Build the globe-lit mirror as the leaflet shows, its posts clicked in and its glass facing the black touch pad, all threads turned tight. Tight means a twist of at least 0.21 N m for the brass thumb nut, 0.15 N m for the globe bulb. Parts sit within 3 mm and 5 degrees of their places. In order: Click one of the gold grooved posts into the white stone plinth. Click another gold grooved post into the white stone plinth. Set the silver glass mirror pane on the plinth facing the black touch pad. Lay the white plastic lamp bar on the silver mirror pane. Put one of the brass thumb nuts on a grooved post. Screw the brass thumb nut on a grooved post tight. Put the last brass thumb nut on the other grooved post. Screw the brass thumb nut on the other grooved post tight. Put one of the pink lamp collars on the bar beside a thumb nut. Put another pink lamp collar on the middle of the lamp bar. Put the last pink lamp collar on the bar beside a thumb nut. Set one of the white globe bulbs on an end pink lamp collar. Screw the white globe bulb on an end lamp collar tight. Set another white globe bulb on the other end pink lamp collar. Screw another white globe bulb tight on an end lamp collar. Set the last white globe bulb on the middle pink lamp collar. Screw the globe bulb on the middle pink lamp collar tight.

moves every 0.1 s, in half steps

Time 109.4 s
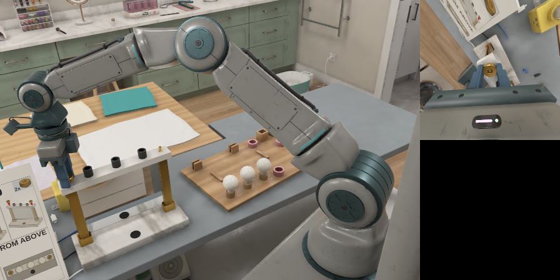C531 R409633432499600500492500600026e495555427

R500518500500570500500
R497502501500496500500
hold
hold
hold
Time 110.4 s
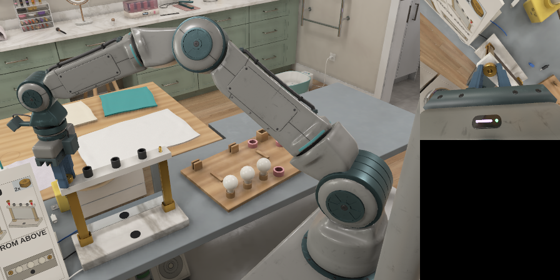C531 R409633432499600499513501599026e495555425

R499500502500526500500
R500500500502526501500
R500500500502516501500
hold
hold
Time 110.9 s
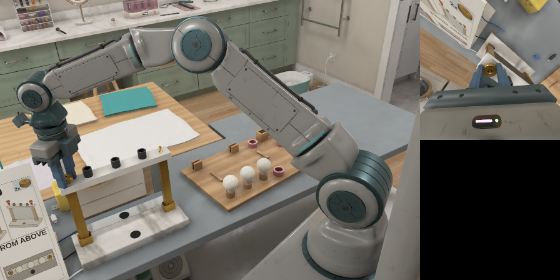C531 R409633432499600500529501596026e494554424

hold
R500500500500512500500
R500500500500524500500
R500500500502528501500
R500500500502526501500
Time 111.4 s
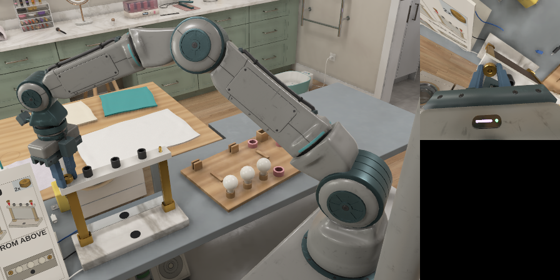C531 R409633432499600499542501591026e494554423

R500500500500526500500
R499500502500526500500
R499500502500516500500
hold
hold
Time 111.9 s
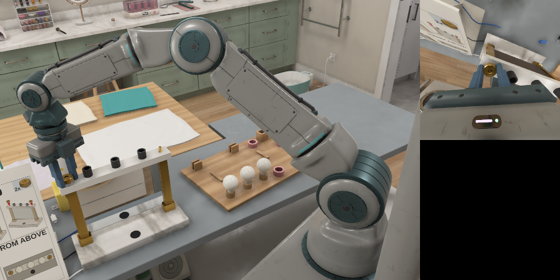C531 R409633432499600499556501583026e494554422

R500500500502512501500
R500500500502522501500
R500500500502526501500
R499500502500528500500
R499500502500528500500
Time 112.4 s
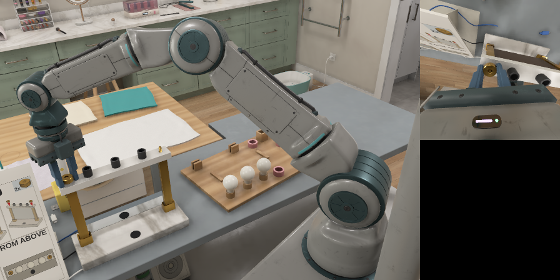C531 R409633432499600499570501571026e494553421

R500500500502526501500
R500500500502516501500
hold
hold
R499500502500514500500
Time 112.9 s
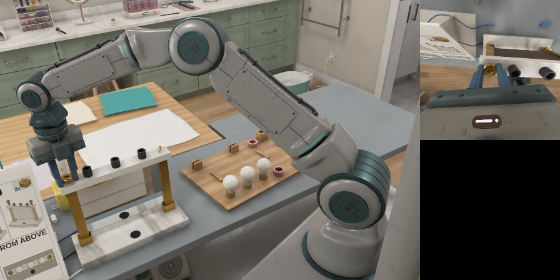C531 R409633432499600500578501562026e494553420

R499500502500526500500
R500500500502530501500e502498501
R500500500502528501500
R499500502499518502500
hold
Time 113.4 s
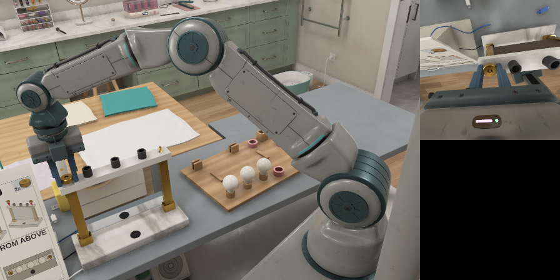C531 R409633432499600500590501544026e493553420

hold
R500500500500510500500
R500500500500520500500
R500500500500524500500
R500500500500522500500
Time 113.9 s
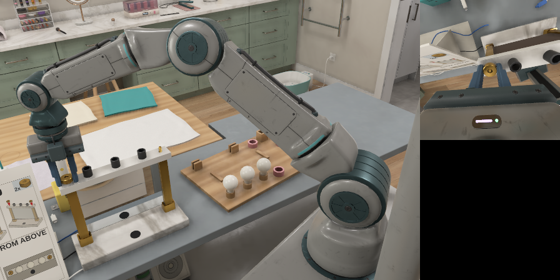C531 R409633432499600500594501534026e493552419

R502500501500516500500
hold
hold
hold
hold
R499500502500502500510
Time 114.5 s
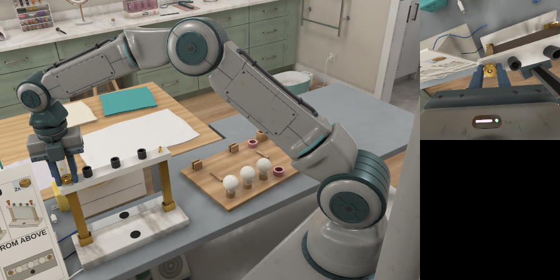C531 R409633432499600500596501528026e493552418

hold
R500500500
hold
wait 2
R500472500
R503444504502500501500
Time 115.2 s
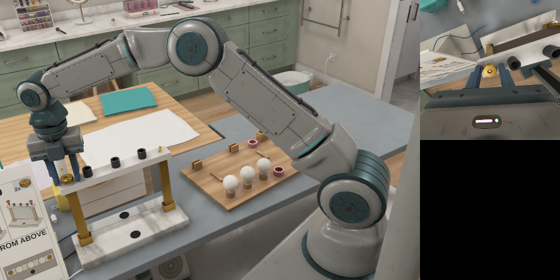C531 R409632432499600500596501527036e494552418

R513432520504500504500
R524442541506500510500
R542474574511502514500
R556506599515502519503
R564520610518502522500
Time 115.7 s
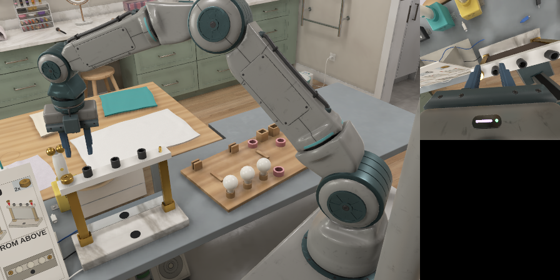C531 R415621444490599507596507527038e506541420

R564520610519502525500
R568520607518502522500
R570522606518502518500
R575522602517502515500
R580522595515502514503
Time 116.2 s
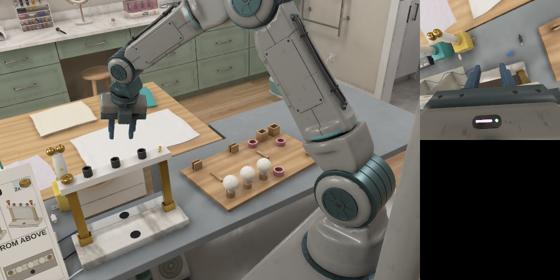C531 R435628475471592525593522528039e521533423

R585522591513502511500
R591524587513504506500
R595526583511504501500
R598524577510504498500
R602524573508504497500
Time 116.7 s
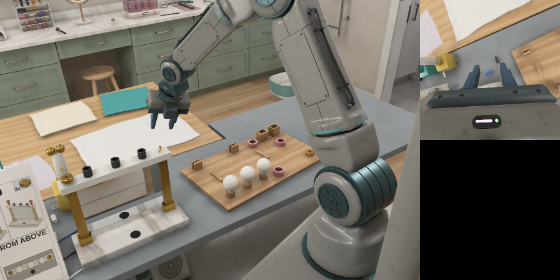C531 R460634498467587536593523528042e532531429

R607526568507504495500e543502530
R609526565506504492500
R612526562504506491500
R613528556503506490500
R615526552500504491500
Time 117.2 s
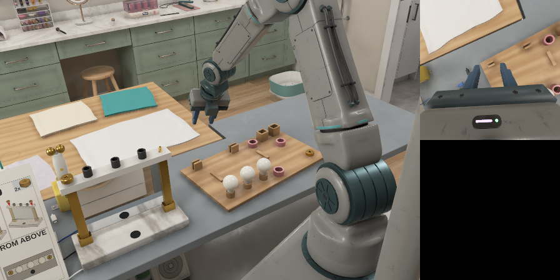C531 R490641515475587542596515525042e543532437

R617526547498504490500
R620526541494504490500
R620528532489502490500
R624526528487502489500
R625526522485502490500
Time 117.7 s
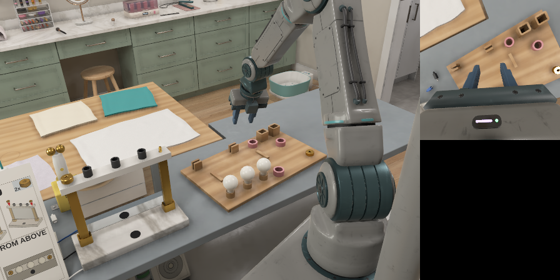C531 R523648526484592536597508521042e559536445

R624526515480502490500
R625526508476502490500e570526526
R626526502474502489500e568528525
R628524498474502489500
R626526498473500491500
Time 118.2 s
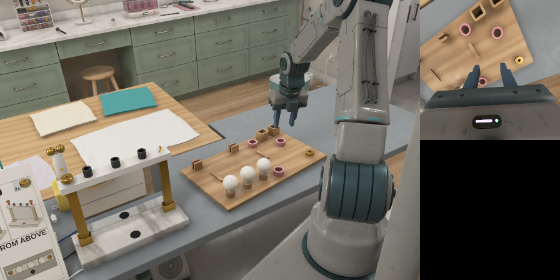C531 R557655527493599516598504519042e577542451

R614532498475500492500
R598538499479502492500
R561542499487502494500
R523542498495500497500
R503528499
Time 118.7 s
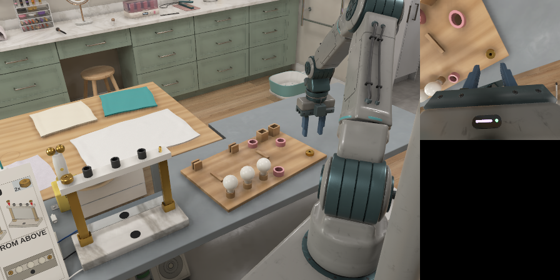C531 R578666527498600500598502518042e585552458

hold
hold
R498500499
hold
hold
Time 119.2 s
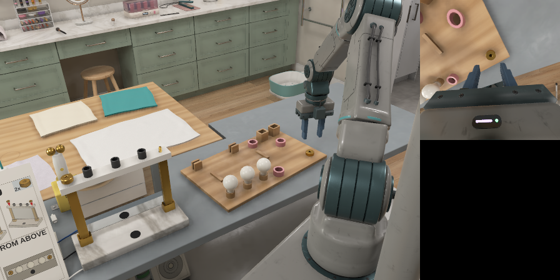C531 R578667527498600500598502518042e585553459

R500526504501500498500
R501552507
R501564507501500498500
R503562504
R499554502
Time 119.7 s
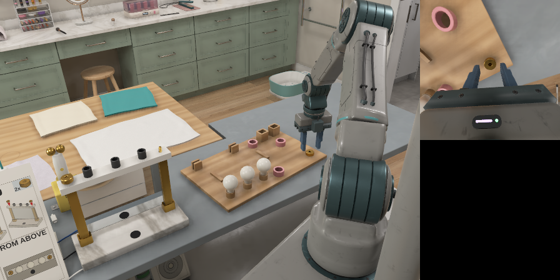C531 R578681528500600501598500518042e584560465

R500546500
R500526500
hold
hold
hold
R500500500500500500460
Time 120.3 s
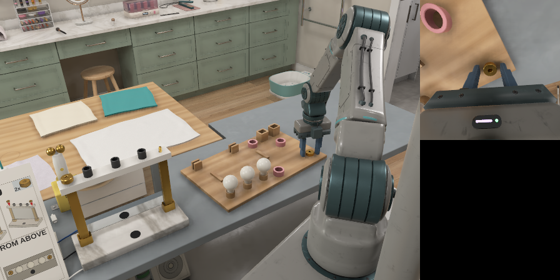C531 R578685528500600501598500518042e584563467

R500500500500500500460
R500500500500500500460
R500500500500500500490
R500496500500500500490
R500472500500500500490
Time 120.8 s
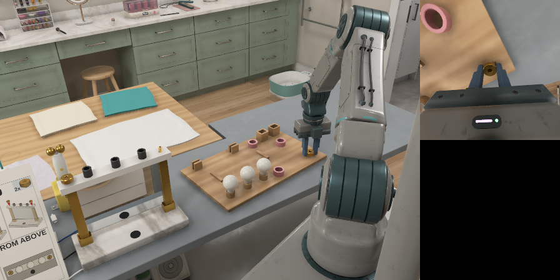C531 R578685528500600501598500518026e584563467

R498446499503498499500
R486426497505490498500e496452467
R468420497511478496500
R437430496521456493500
R406442492532434489500
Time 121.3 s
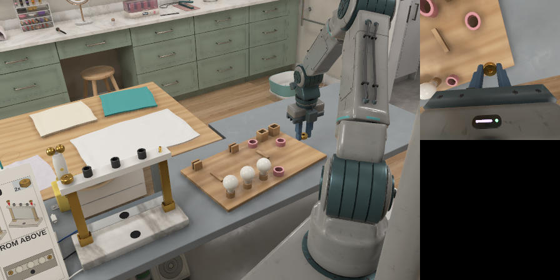C531 R571668528502599511594495535026e580550458

R389450490536424486500
R387450489536422486500
R388450483534420486500
R389450476530420484500
R388450469525420481500
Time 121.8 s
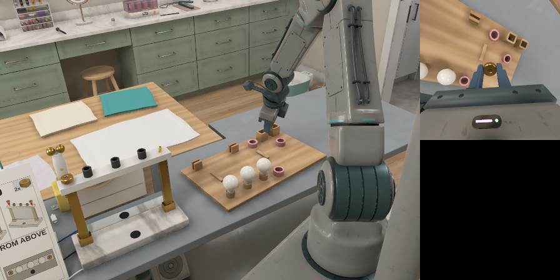C531 R537653523495590543538462584026e563535444

R391450464521418479500
R394450457518418478500
R397450451517418475500
R399452448514418471500
R400452444512418470500e527490482
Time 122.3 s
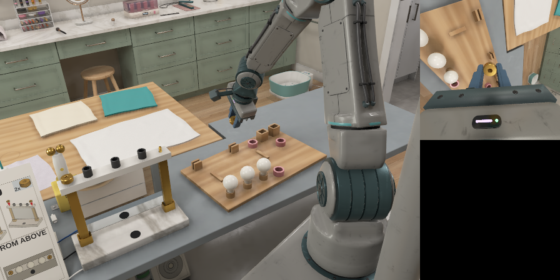C531 R509639511480586548461449576026e558528433

R403452439508420470500
R405452435505420471500
R404454428501422471500
R408454424497424470500
R415454418491426469500
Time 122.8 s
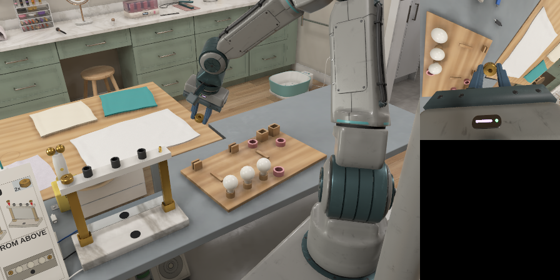C531 R484626491476591533409467526026e564528433

R420454414486428469500
R424454409483432467500e475534555
R429456405479436465500
R436464408478442467500
R442474418481448471500
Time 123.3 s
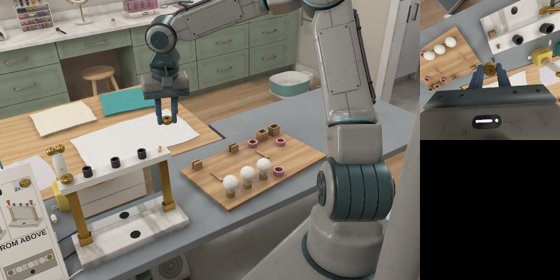C531 R465615467493600506404495471026e555536446

R462500446487466480500
R481524475494484490500
R496524494
hold
R500500500500500500500
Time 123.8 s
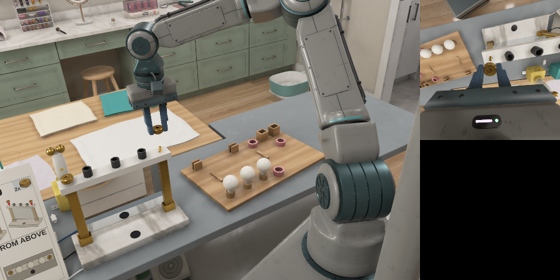C531 R461618462500600502408500460026e546541450

hold
hold
R500522500
R499544502497500501500
R499550502
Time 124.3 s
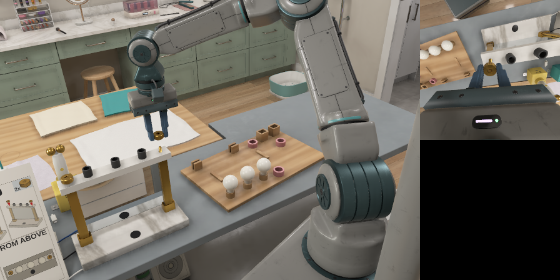C531 R461624462500600500408500460026e546543452

R499542502
R501522498
hold
R502500501
hold
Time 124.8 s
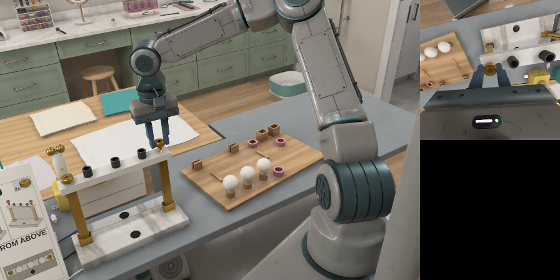C531 R461629462499600500408499460026e545544453

R500500500
R500504500
R500510500
R500512500
R500510500
R500510500
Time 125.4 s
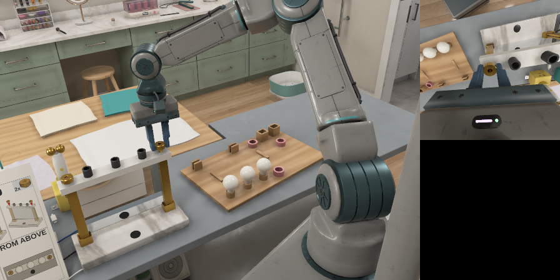C531 R461631462499600500408500460026e544545454

R500508500
R500500500
hold
hold
hold
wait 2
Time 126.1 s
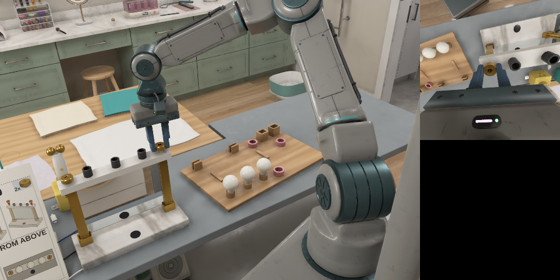C531 R461631462499600500408499460026e544545454

R500502500500546500506
R500502500500594500500
R501504498500614500500
R502504501500614500500
R502504501500614500500
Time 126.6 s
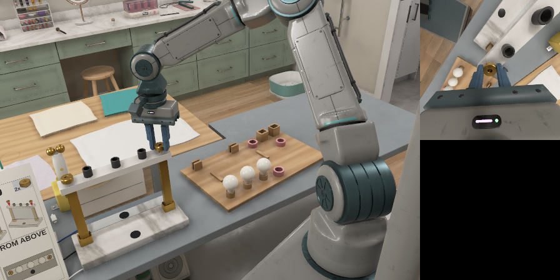C531 R461631462499600500406499534026e541539446

R502504501500616500500e482482469
R502504501501616498500
R502504501499614497500
R502504501498614499500
R502504501500614500500
